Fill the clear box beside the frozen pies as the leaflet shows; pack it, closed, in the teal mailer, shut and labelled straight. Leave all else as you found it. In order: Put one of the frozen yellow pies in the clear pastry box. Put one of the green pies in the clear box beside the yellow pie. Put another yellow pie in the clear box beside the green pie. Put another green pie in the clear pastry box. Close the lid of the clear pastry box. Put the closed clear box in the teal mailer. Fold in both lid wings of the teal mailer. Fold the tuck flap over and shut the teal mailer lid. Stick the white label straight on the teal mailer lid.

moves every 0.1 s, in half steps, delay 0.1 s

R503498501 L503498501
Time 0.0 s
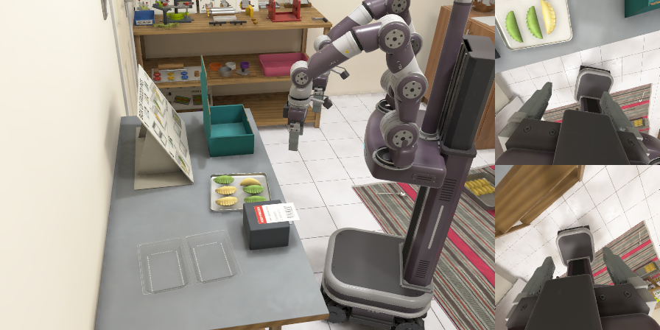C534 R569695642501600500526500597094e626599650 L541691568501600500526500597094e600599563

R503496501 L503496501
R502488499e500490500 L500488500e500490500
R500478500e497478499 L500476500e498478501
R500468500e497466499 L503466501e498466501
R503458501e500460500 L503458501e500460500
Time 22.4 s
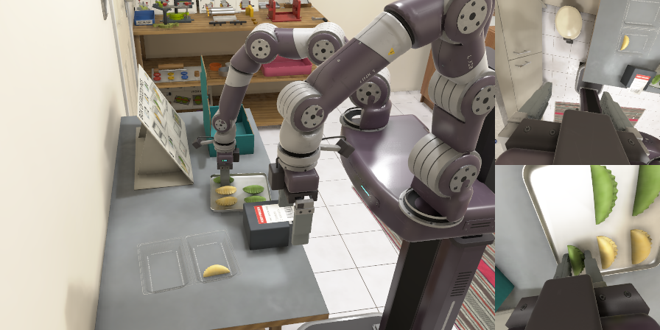C534 R483722554500600500504500400027e511601546 L520638407501600501484500599094e577546427

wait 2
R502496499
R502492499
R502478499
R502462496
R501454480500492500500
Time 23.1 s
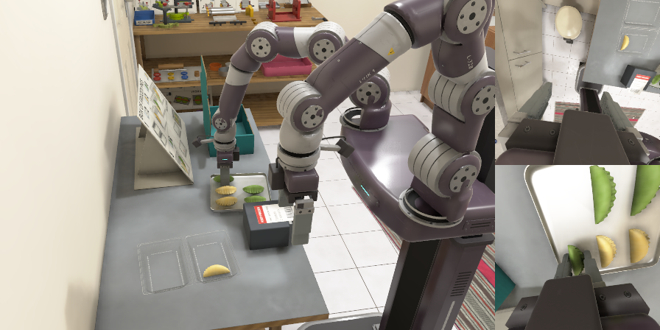C534 R483719554500600500504500400026e512597546 L520638408501600501484500599094e577546427

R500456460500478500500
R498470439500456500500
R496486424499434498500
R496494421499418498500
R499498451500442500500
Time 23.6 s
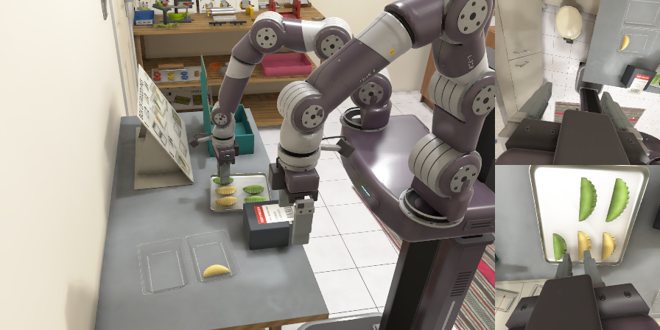C534 R482711539500600500543500410025e513591534 L520638407501600501484500599094e576546427

hold
hold
R503496519500514500514
R503494538500532500500
R505492563498556501500
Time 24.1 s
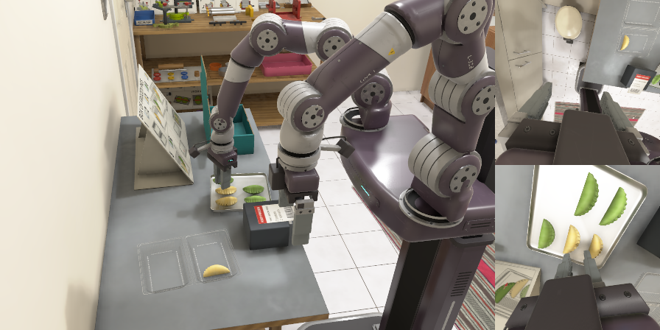C534 R482711538500600501552500414039e513590535 L520638407501600501484500599094e577546427

R506490579498570501500
R505490571500560500500
R504492550500542500500
R504494524501522502500
hold
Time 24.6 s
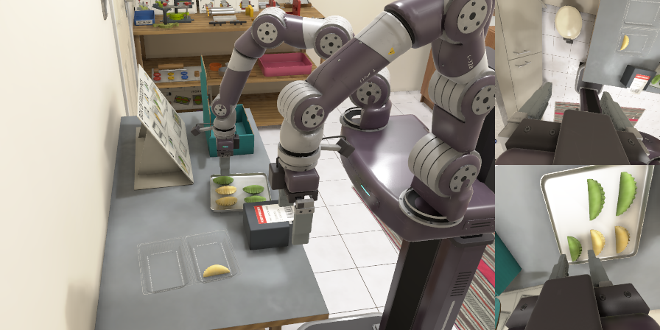C534 R483709554500600499504499400039e515590546 L520638408501600501484500599094e577546427

R502498499502500499500
hold
hold
R502506499
R502516499
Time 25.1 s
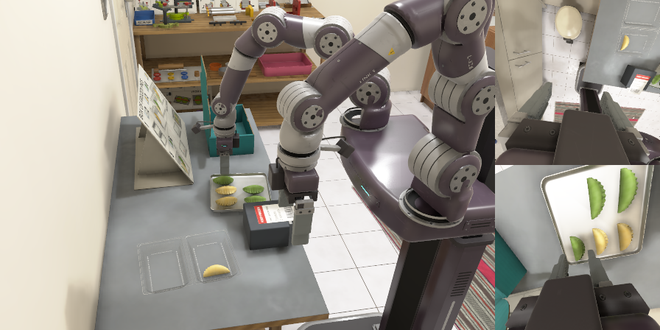C534 R483709554500600500504500400039e515590546 L520638408501600501484500599094e577546427

R502526496500502500500
R499534496
R501532497
R502528499
R502526499
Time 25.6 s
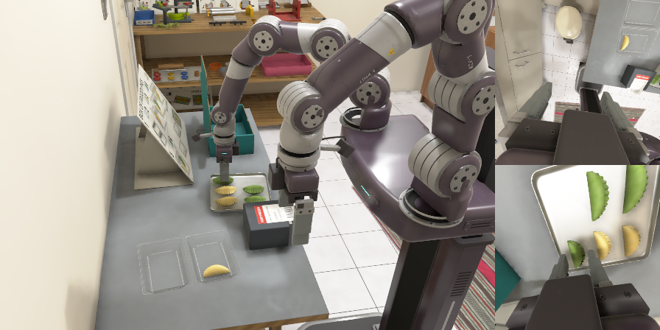C534 R483717554501600500503500400039e512598546 L520638408501600501484500599094e577546427

R502524499
R502516499
R503510501
R503504501
hold
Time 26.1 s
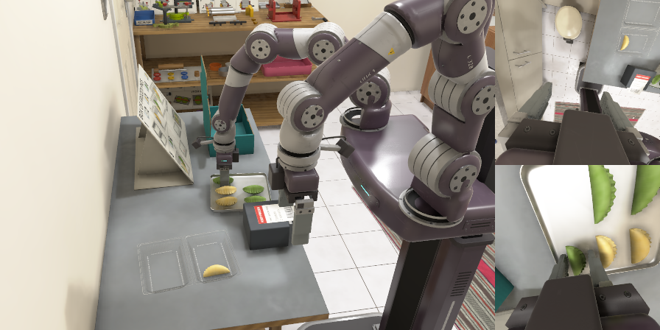C534 R483722553500600500503500400039e511601546 L520638407501600501484500599094e577546427

hold
R503500501500500500486
R503498501
hold
hold
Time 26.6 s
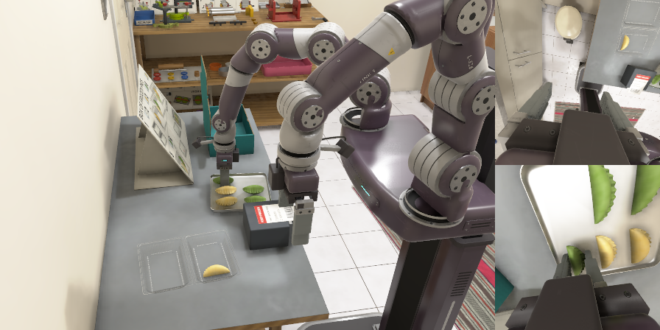C534 R483722554500600500503500400027e511601546 L520638408501600501484500599094e576546427

hold
hold
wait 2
R502486499
R502474499
R502462492501498502500
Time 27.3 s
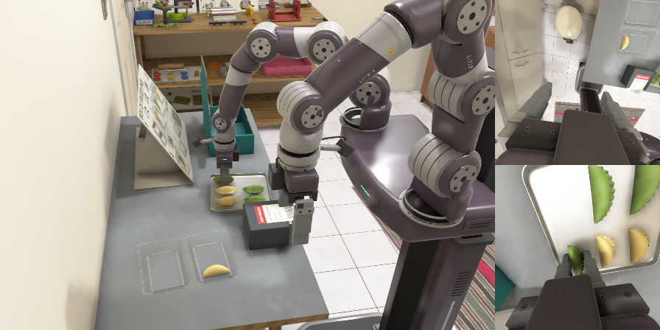C534 R483719553500600500504500400026e512599546 L520638408501600501484500599094e577546427

R501454483501494502500
R500460460500476500500
R497472437499454498500
R495484422499428498500
R498494416500408500500
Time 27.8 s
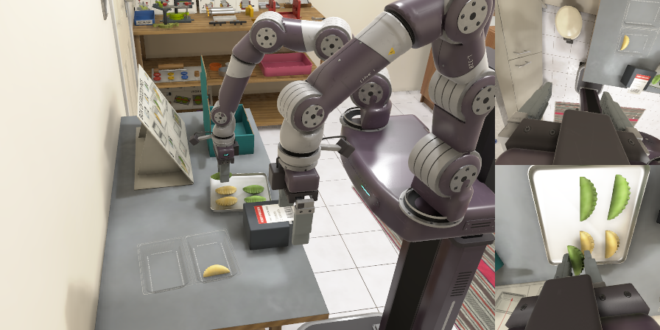C534 R482711541500600500537500407026e513591537 L520638407501600501484500599094e576546427

R499498415500398500500
R498498416500394500500
R496498417500394500500
R496500417500394500500
R496500417500394500500
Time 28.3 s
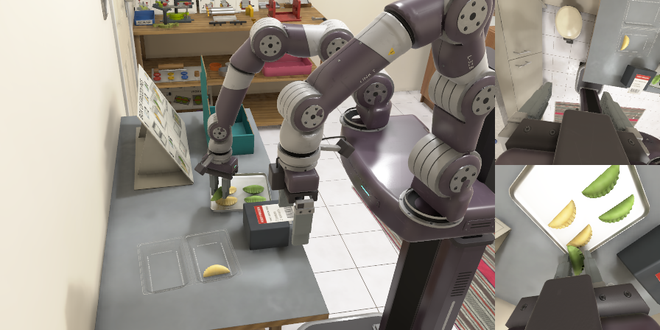C534 R481711518500600501598500479026e513591521 L520638407501600501484500599094e577546427

R498498416499392498500
R498498416499392498500
R497498418498394501500
R496498417498394501500
R499500417500392500500
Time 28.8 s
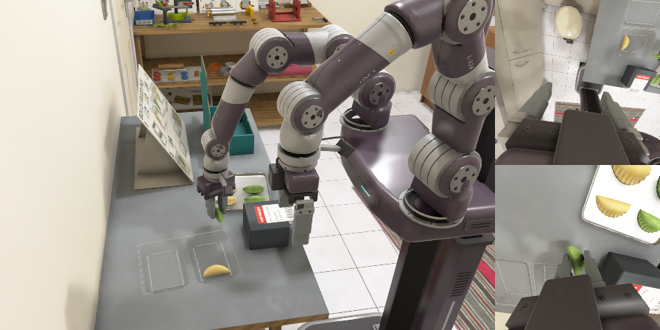C534 R479711494500600501563499578026e514593507 L520638407501600501484500599094e577546427

R496498417500392500500
R497498418500396500500
R497498418500406500500
R497498418498420501500
R498498435497446499500
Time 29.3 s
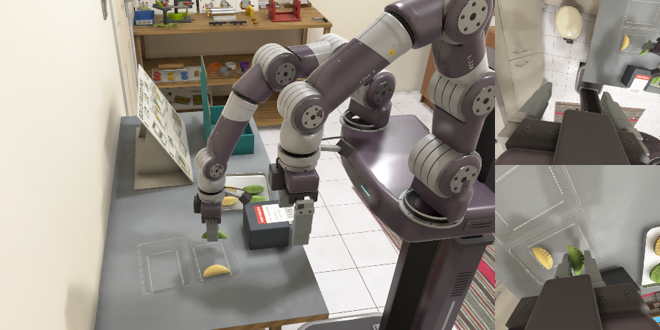C534 R478711474500600501486499599026e516598493 L520638407501600501484500599094e577546427

R498498453497472499500
R501498476498490501500
hold
R501500502500500500500
hold
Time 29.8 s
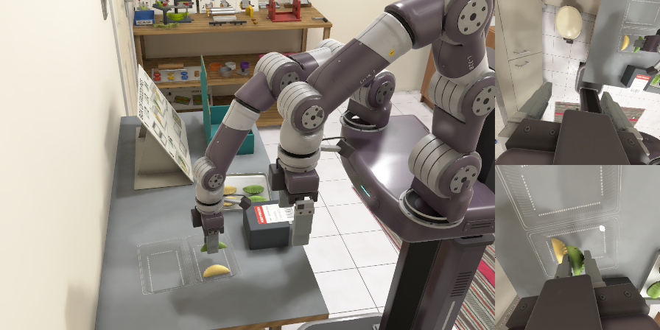C534 R478711467500600500473500596026e517601490 L520638407501600501484499599094e577546427

R501498502
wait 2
R502498503
hold
R502498503
hold
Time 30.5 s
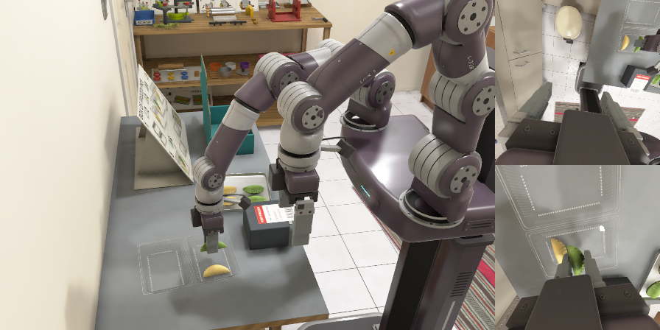C534 R478711467500600500473500596026e517600490 L520638407501600501484499599094e577546427

hold
R501508502
R503518501
R503528501
R502532499498500501500
R500532500
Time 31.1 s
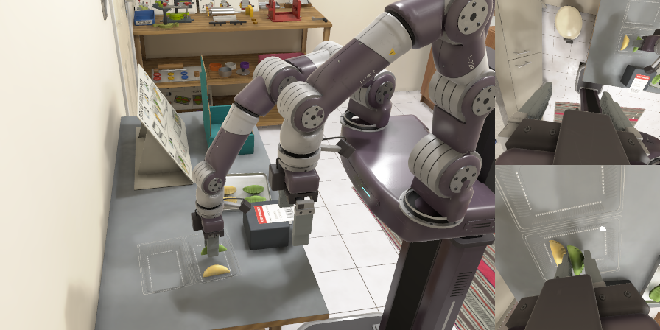C534 R478716467500600500473500596026e516605490 L520638407501600501484499599094e577546427

R500526500
R502520499
R505514497
R505504492
R505500490
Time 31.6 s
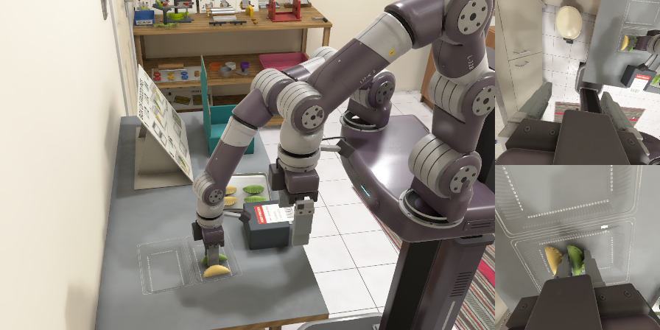C534 R478722466500600500473500596026e515610488 L520638407501600501484499599094e577546427

R503500491
R504500495
R503498498
hold
hold
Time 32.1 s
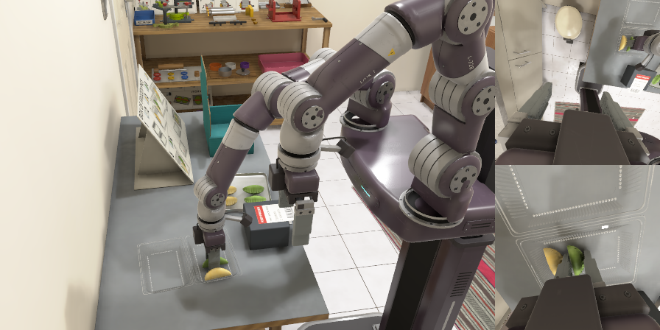C534 R479722464500600500473500596026e516610487 L520638407501600501484499599094e577546427

R501498502500500500507
hold
hold
R501496502
R501492502
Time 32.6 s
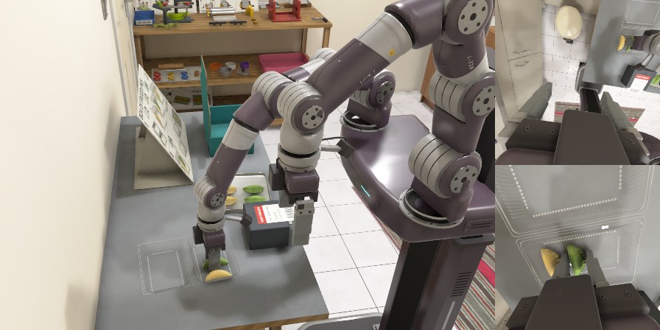C534 R479722464500600500473500596033e516610487 L520638407501600501484499599094e577546427

R501486502
R501478502
R502464503
R502452506
R504446521
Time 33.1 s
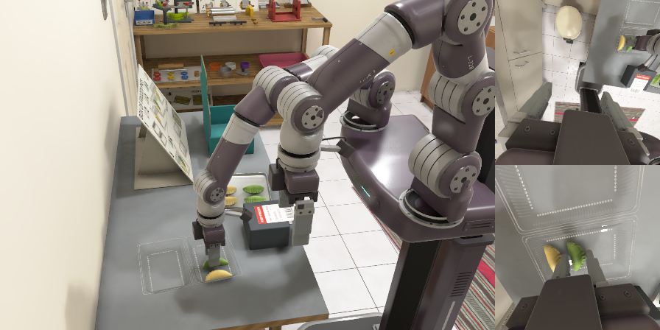C534 R478716464500600500473500596033e517604488 L520638407501600501484499599094e577546427

R505440540
R508438567
R508440590
R509442599
R511448593
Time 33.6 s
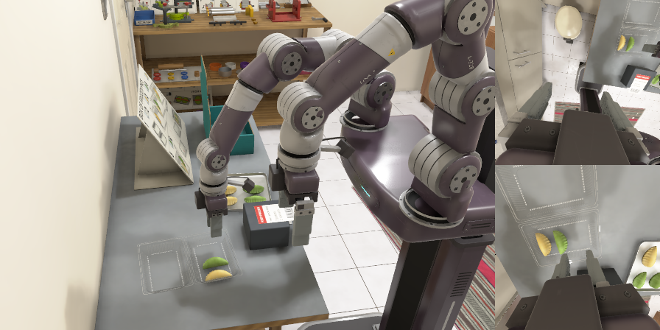C534 R480700480499600499473501596033e519586501 L520638407501600501484499599094e577546427

R509460573
R506474549
R504488524
R503496508
R501498502
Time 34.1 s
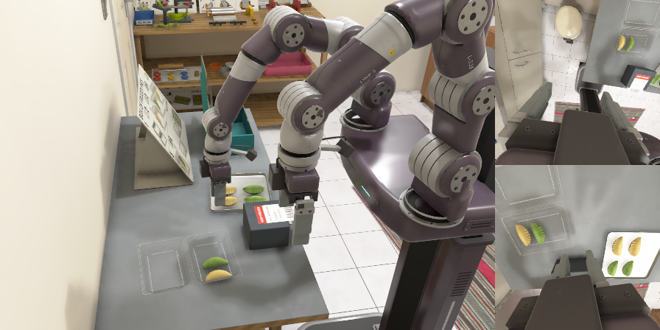C534 R482693494500600499473501596033e521579508 L520638407501600501484499599094e576546427

hold
B500499500
B499491501
B497478503
B496471504
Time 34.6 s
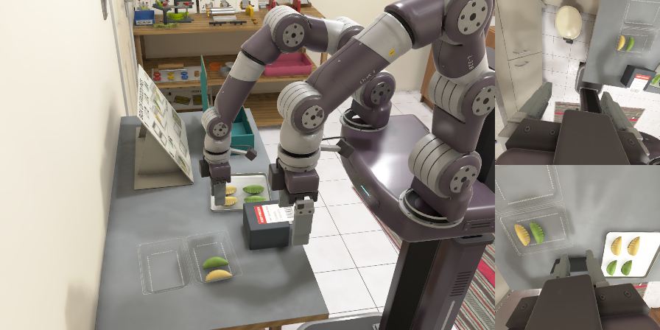C534 R481693495500600500473500596033e521579512 L520638408501600501484499599094e577546432

B497474503
B499486501
hold
hold
hold
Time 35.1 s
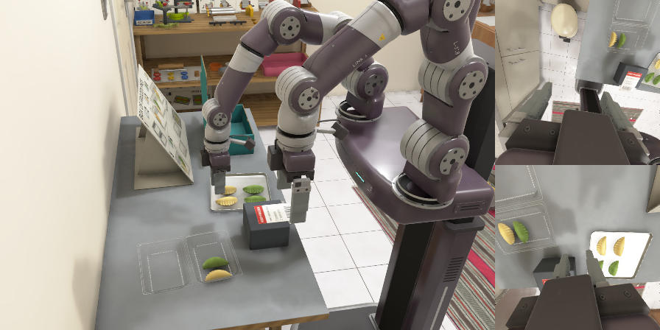C534 R481693505500600499472501596033e520580518 L520638419501600500483500599094e576546438

hold
hold
hold
hold
hold
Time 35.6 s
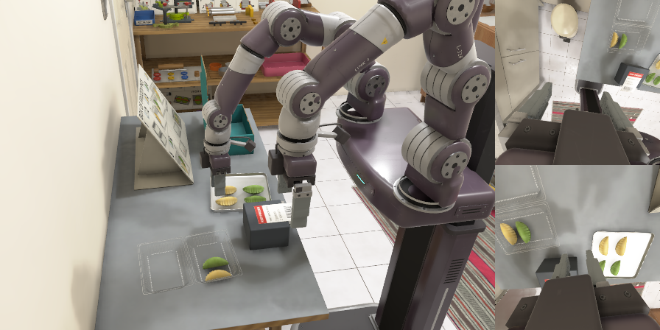C534 R481693505500600500473500596033e520579518 L520638418501600500483500599094e577546438

hold
R506506513500502500500
R510518530500506500500
R514532548500512500500
R518544565500518500500
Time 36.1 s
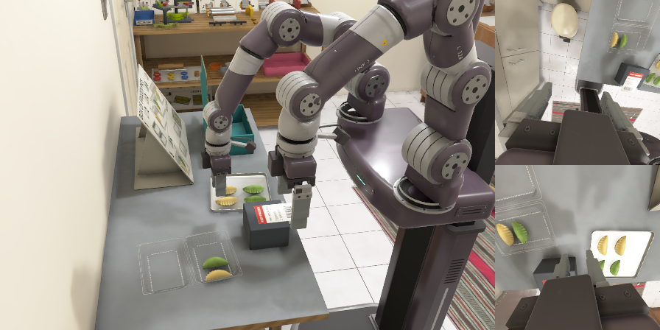C534 R482697510500600500477500597033e519581521 L520638418501600501483499599094e577546438

R521550572501520502500
R521548570501518502500
R518536553501514502500
R513522535500508500500
R506508517500504500500
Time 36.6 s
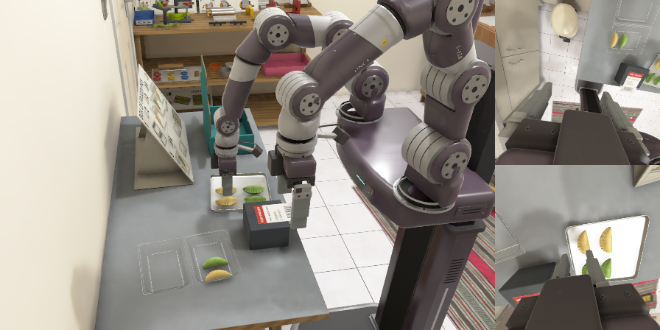C534 R487708525500600500491501600033e515587529 L520638418501600501483499599094e577546438

R503502505
hold
hold
hold
hold
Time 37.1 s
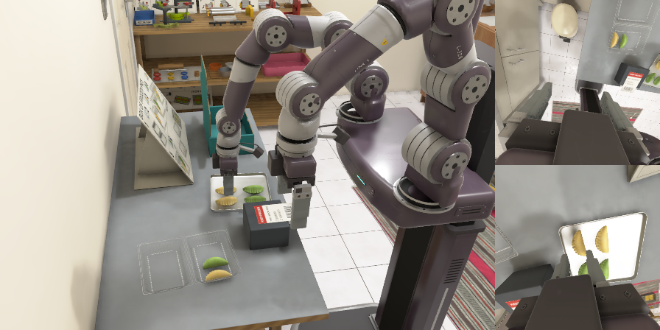C534 R487709526500600500492500600033e515587530 L520638418501600501483500599094e577546438

R499506503500496500506
R498516504501490502500
R495526503501486502500
R497532502500486500500
R498532504500490500500
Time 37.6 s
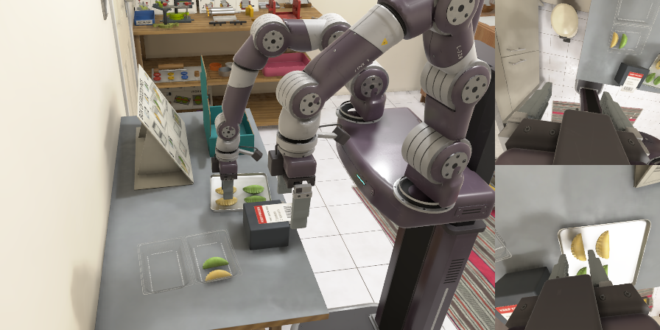C534 R486714526500600500483500599039e513592530 L520638418501600501483500599094e577546438

R499528503
R501524502
R503522501
R502518499
R502512499
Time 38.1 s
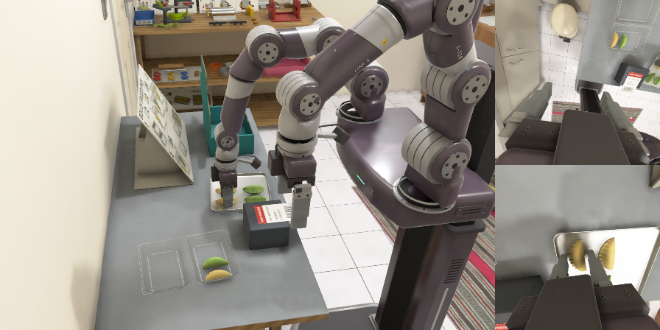C534 R486721527500600500481500598039e511598530 L520638418501600501483500599094e577546438

R501504502
hold
hold
hold
R502498499500500500486
hold
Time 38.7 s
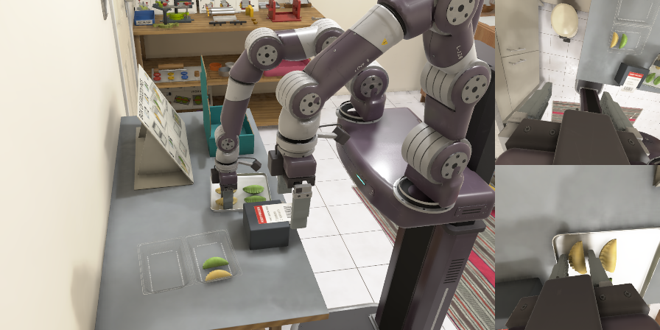C534 R486722527500600500481500598030e510599530 L520638418501600501483500599094e577546438

hold
hold
hold
hold
R501488502
R502478499
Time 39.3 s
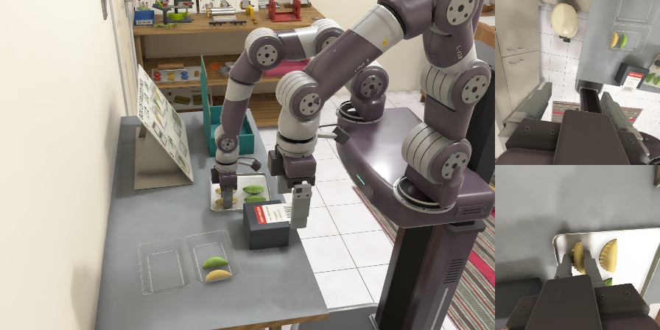C534 R486722527500600500481500598026e511598530 L520638418501600501483500599094e577546438

R501464494500498500500
R500454488500492500500
R498458475500472500500
R494470461500452500500
R494484454500430500500
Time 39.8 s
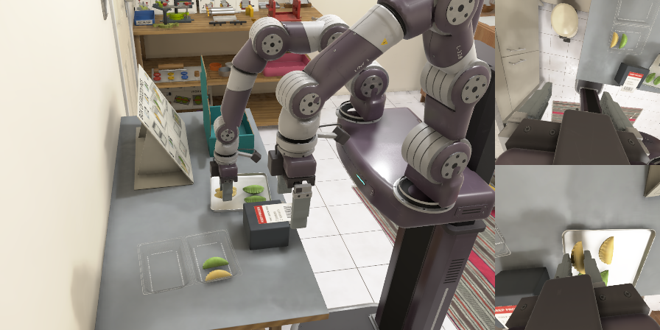C534 R485712523500600500467500594026e514591527 L520638418501600501483500599094e577546438

R491494449500414500500
R491498449500404500500
R493498452500402500500
R493498452500402500500
R494498451501402502500
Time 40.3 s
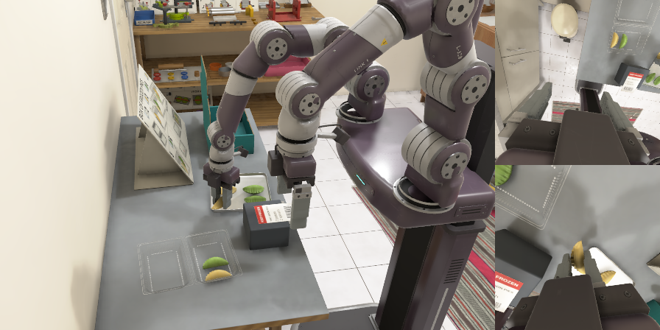C534 R482711509500600500407500538026e514592518 L520638418501600501483500599094e577546438

R494498451501402502500
R493498452500402500500
R494498454500402500500
R492496455498402501500
R493498452498402501500
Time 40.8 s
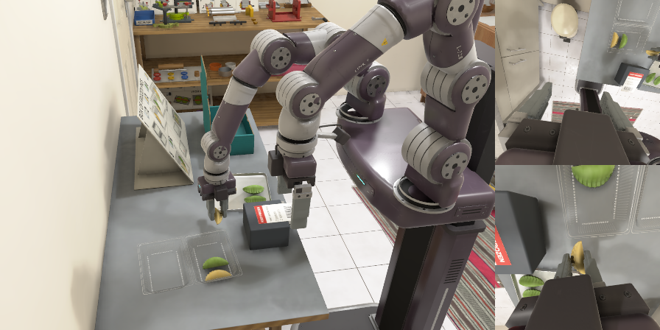C534 R480711496500600500415500448026e515595510 L520638418501600501483500599094e577546438

R493498452500402500500
R494498454501402502500
R493498452498404501500
R492498451498412501500
R492498451500422500500
